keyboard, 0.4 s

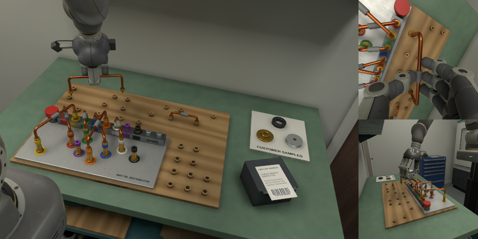R -207 567 838, -6 94 35, -18 -35 92, 8, tips 0 -15 176, 30 13 178, 0 16 178, -30 13 178. Base. Camera 758, 6 65 75, 100 -9 0

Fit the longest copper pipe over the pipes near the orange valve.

> d23 s70 q12 x8
